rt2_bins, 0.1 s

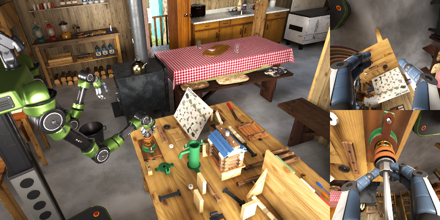R 654 -6 164, -1 39 -92, -100 1 1, 21, tips 0 -19 144, 12 18 145, -12 20 146. L 520 372 374, 29 0 -96, 69 69 21, 62, tips 0 40 145, 12 -39 146, -12 -39 147. Base. Camera 77 -1214 1190, 44 72 -54, 83 -56 -7

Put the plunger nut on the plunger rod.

0 128 128 126 128 128 128 243 128 128 128 128 128 128 128 128 128 128 128 128 128 128 128 128 128 128 128 128 128 128 128 128 128 128 128 128
